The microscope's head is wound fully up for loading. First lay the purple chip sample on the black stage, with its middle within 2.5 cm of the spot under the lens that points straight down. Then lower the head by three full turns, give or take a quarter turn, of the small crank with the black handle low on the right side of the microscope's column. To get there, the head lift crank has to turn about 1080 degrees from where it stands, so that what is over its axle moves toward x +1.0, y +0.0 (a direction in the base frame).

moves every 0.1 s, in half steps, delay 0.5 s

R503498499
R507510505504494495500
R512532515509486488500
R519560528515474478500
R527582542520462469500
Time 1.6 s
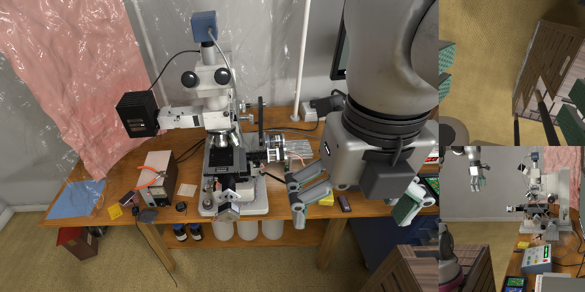C542 R537576293500600500600500497112

R533590549522456463500
R538586548521454461492
R540580547518454458500
R541574545516454457490
R539568544512454455500
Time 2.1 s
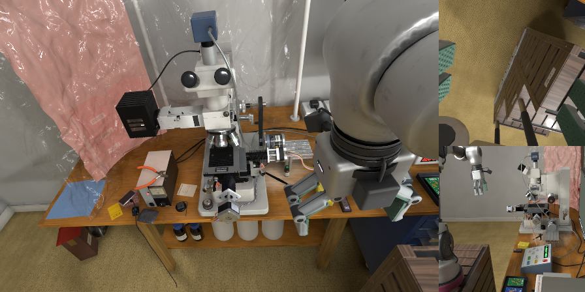C542 R541587299513599510598485514112

R540562542510454455490
R538558542508454454500
R537554539507456453491
R536550537505456451500
R534546536503458450490
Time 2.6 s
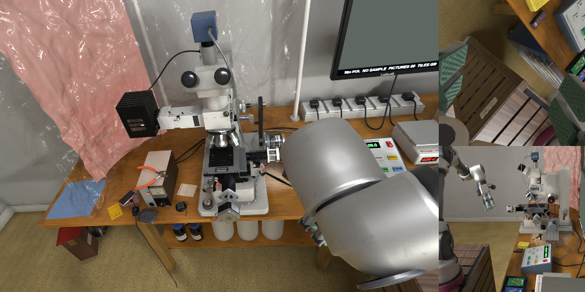C542 R550608312539586534573449545095

R531544533502458449500
R529540530501460451494
R528538527500460449500
R527538525498462448500
R525538524496464447500
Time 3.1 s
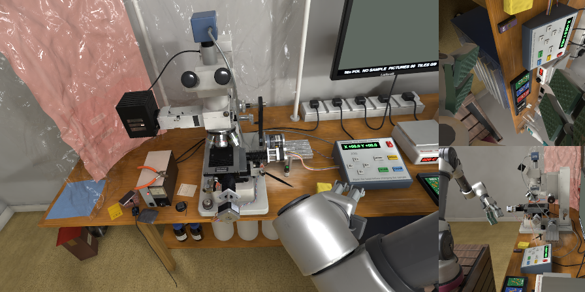C542 R560624323554561558517424563068

R524536522496466447500
R523536519496466447500
R520536516495466445500
R520534514495468445500
R519536513495470445500
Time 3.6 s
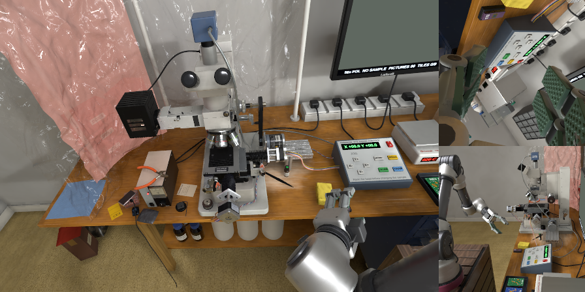C542 R566635331554536576461431561063

R517536511495470445500
R518538509493470444500
R518534504493474449500
R516528504496480458500
R510516502497488473500
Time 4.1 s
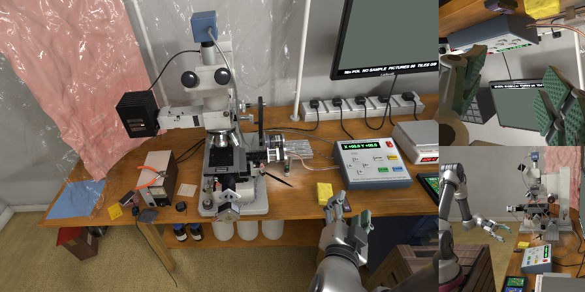C542 R571645335543515589418465546063

R504506500498494489500
hold
hold
R503496499
hold
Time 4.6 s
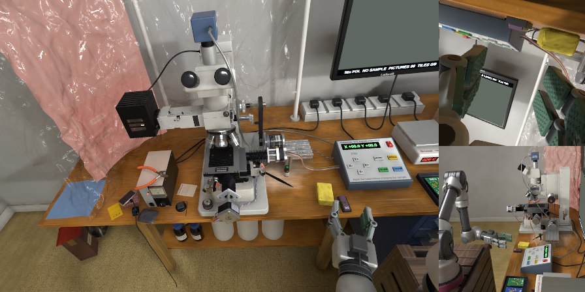C542 R574653337530506595405500530063

hold
R503494497
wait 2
R503496499
hold
R504498501
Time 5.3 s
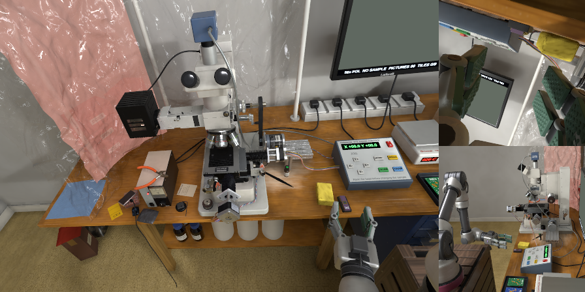C542 R574653336530506595404500530063

R509512516500502500500
R516524532
R514520526500502500500
R507506509
hold
R503496497500500500477
hold
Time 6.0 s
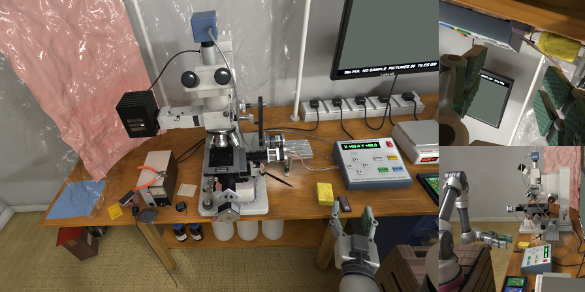C542 R575654339530506595405500530063

hold
hold
hold
hold
R502498501
R505508515
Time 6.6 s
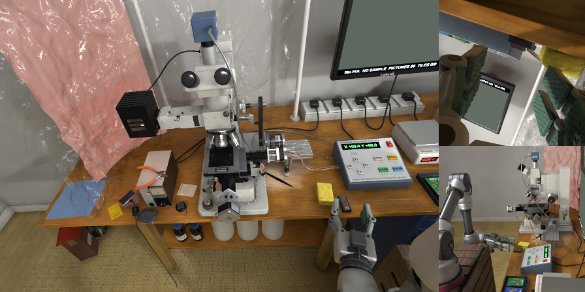C542 R577656341531506595405500531059

R510518529
R512516530
R509508521
R505502508
hold
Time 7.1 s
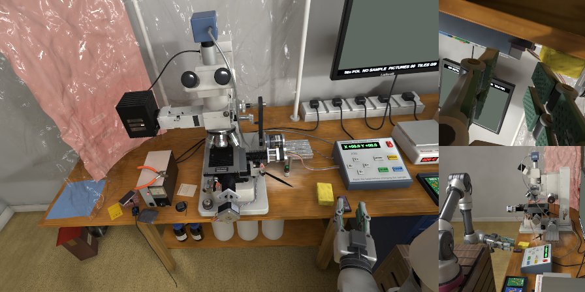C542 R577657342531506595405500531040

hold
R503496499500500500481
hold
R503498499
hold
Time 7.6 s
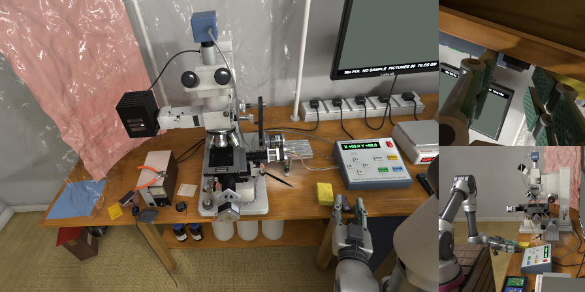C542 R578660347531506595405500531040

hold
hold
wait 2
R501496498500500500495
hold
hold
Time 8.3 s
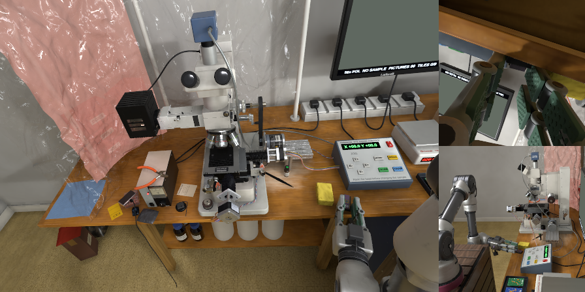C542 R579660347531506595405500531025

hold
R503476499
R500450500
R489422500499494502500
R472408500502486501500
R449412500502476501500
R432426500502468501500
R421442501502464501500
R421450501504462500500
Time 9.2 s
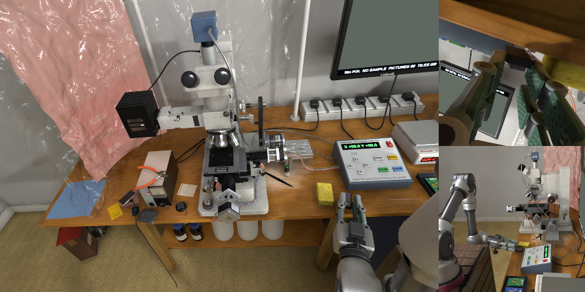C542 R578654348530506595405501530025

R419454500504460500500
R420456498502460501500
R420456498502460501500
R420452498502460501500
R421452501502460501500
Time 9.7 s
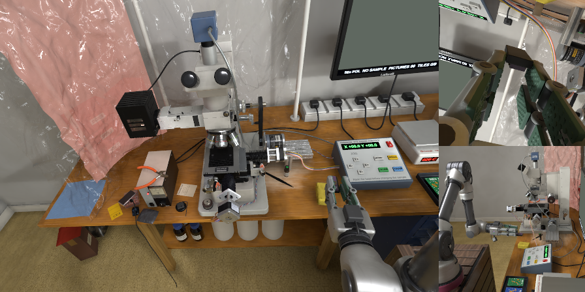C542 R560634348504505600400500504025

R419454504502460501500
R419458513502460501500
R420464520502460501500
R421472528499458502500
R425484536500460500500
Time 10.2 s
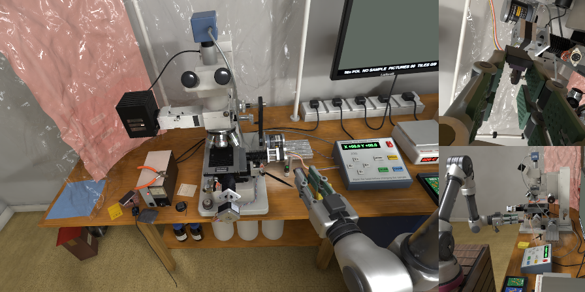C542 R539622348470504595404500470025

R437492537502466501500
R452498531502474501500
R474498518500484500500
hold
hold
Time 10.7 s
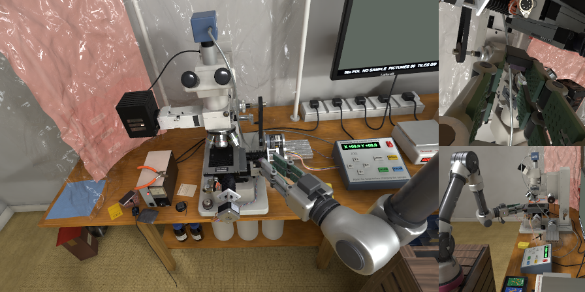C542 R521615354443502582418499443025

R501500498
R500500500
R493506512
R487510523502500501500
R481512527
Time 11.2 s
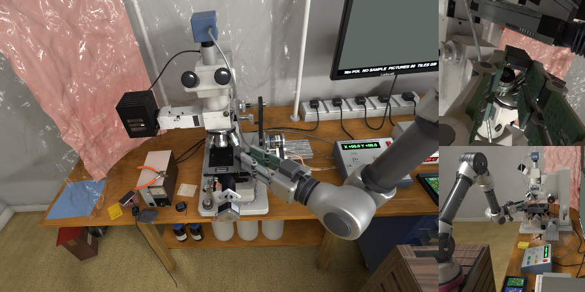C542 R512615359431502572428500431025

R478508524
R480504520
R482500519
R482498519
R482498519
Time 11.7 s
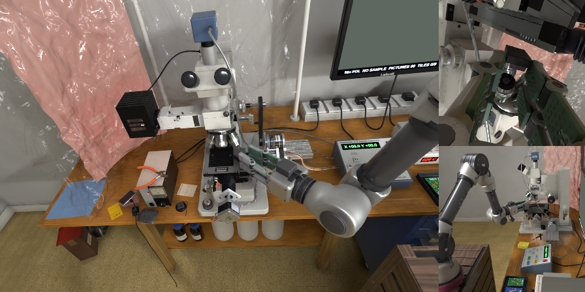C542 R510617363431501573427501431025

R482496519
R482496519
R484496515
R488498510
R493498506
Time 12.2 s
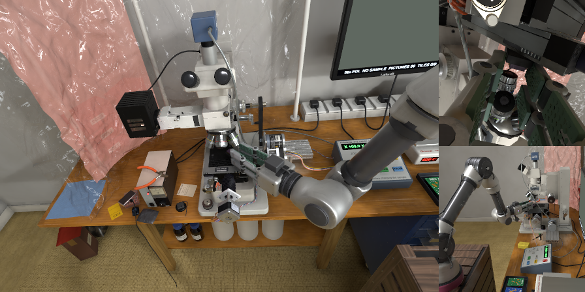C542 R504618369431501573427500431025

R499500502500500500510
hold
R500500500
hold
hold
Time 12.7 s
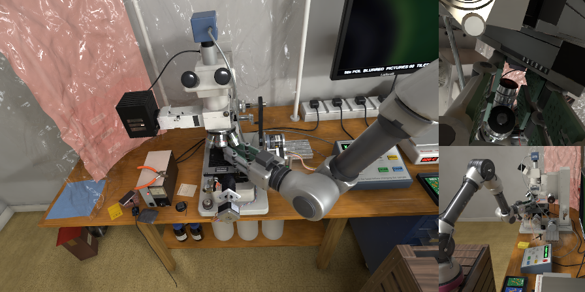C542 R500618373431501572428501431025

hold
R510494491
R517492483
R527490472
R532492465
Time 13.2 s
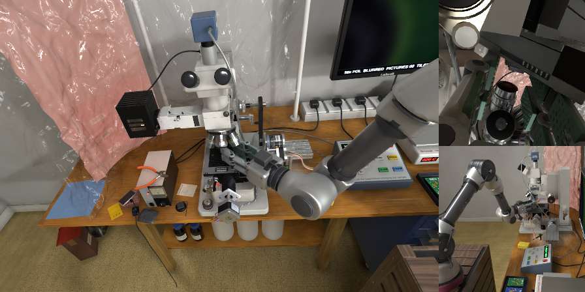C542 R500619373431501573427501431035

R541490458
R548484456499504497500
R565476462495520492500
R579468476490538488500
R583468501487550489500
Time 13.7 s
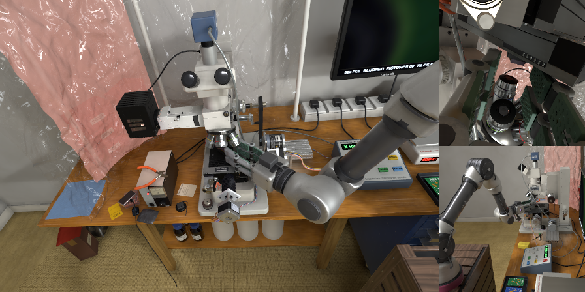C542 R505618368431502572428500431035

R576474524484556492512
R566484539481560495500
R558488545479560499500
R551494547475556504500
R546498549473554509500
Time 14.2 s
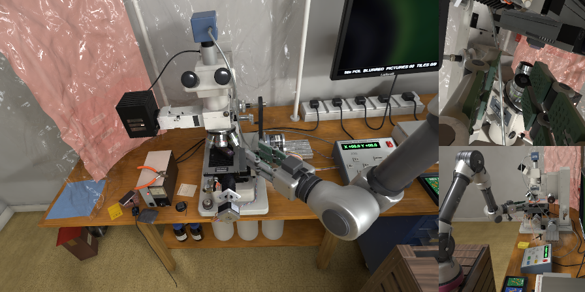C542 R523612363453512587412502452035

R538500548472554513500
R532502546470552517500
R528500545469548521500
R526500546468546524500
R519500546466544528500
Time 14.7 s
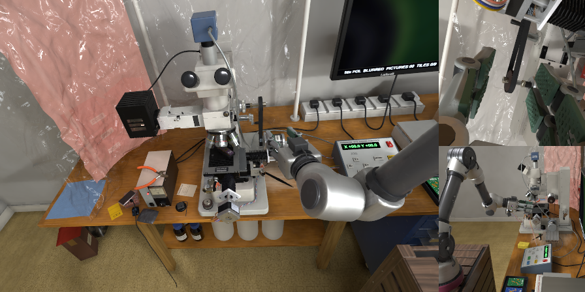C542 R536611376497532595400494499047

R516500544467540531500
R513500545467538532500
R511500545468536535500
R509500546469534538500
R507500545469532538500
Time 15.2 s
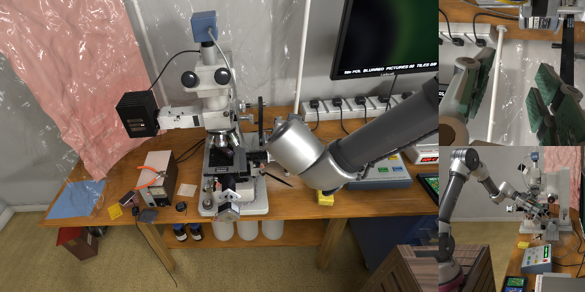C542 R542612387522557579409482538047

R504502546468532539500
R502502548470530542500
R499504549471528543500
R497508548471528543505
R495512547471526545500
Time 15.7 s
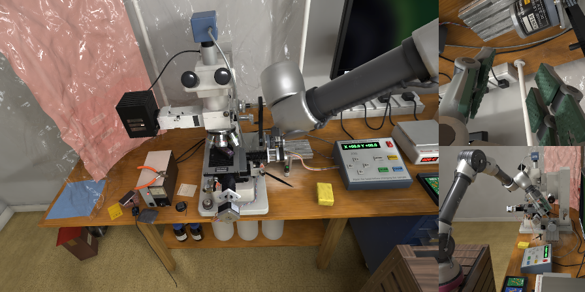C542 R544614399521583551434473570047

R494514545472526547500
R489520541472524547500
R486526538472524547500
R484536537472524547500
R483542534473524545500
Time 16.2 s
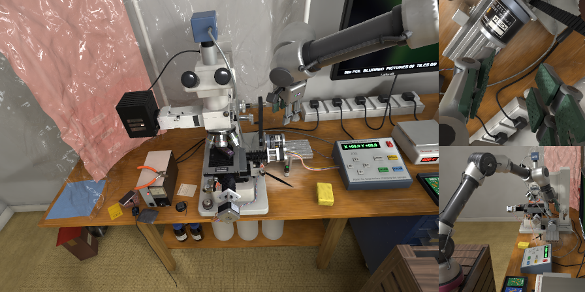C542 R543617413492597522468476592049

R483548530475522540500
R483546523480518531500
R489530513489510517500
hold
hold
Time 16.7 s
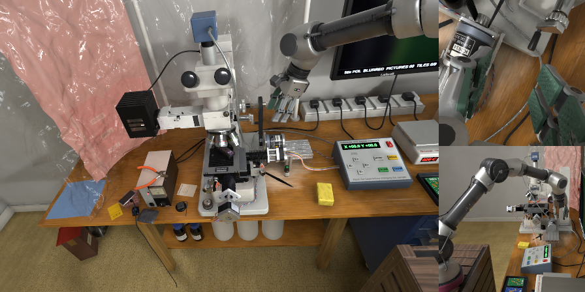C542 R539625422459591506494491599052

hold
hold
hold
hold
R501498496
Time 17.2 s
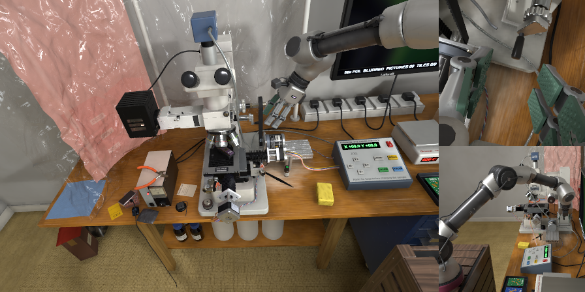C542 R537632426447585502503500600052

hold
R501496496
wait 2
R488510498497502501477
R475524499497502501475
R470532502
R472526500
R481516499
R488506498
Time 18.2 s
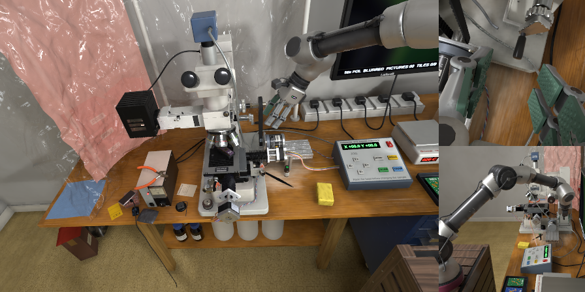C542 R536632426447585502503500600052

hold
R501498498
R503496499500500500481
hold
R501498498
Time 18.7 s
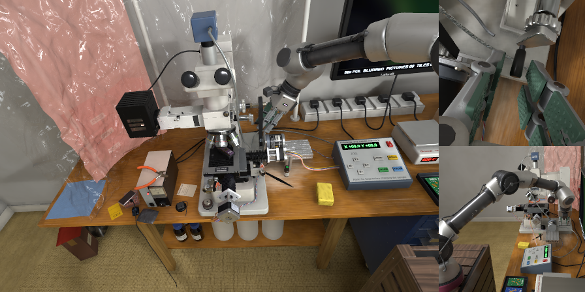C542 R529639426447585501504501600027

hold
hold
hold
R501496498500500500497
hold
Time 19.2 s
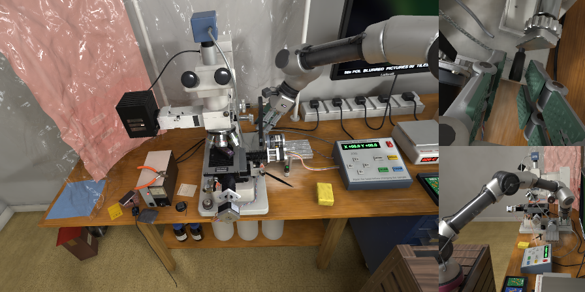C542 R529639426447585501503501600010

hold
R501484485
R500472477
R501458479
R502452494
R502452511501500503505
R502458529
R503474544502502501504
R502494552
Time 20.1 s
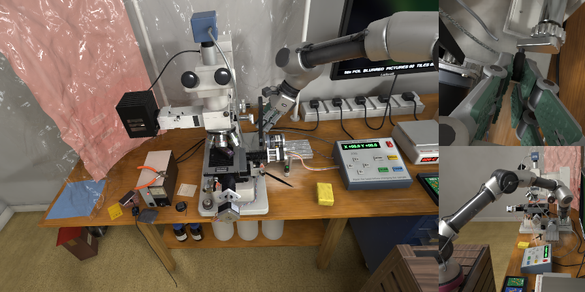C542 R529636424447585501504502600011

R503518544502502501500
R503534533
R502540518
R502542501
R502538484
